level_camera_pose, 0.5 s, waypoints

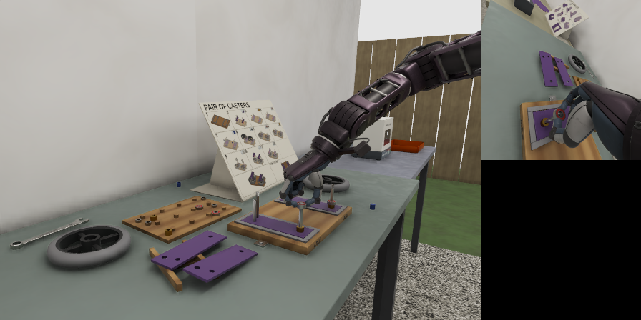R 124 234 641, 0 100 -2, -99 0 -17, 8, tips 14 24 90, 15 53 91, 6 37 55, -8 36 48, -18 34 44. Base. Camera 307, 0 21 98, 100 -1 0
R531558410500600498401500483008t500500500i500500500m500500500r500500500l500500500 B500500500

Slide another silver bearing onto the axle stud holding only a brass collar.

R531566410500600498401500483000t500502499i501495498
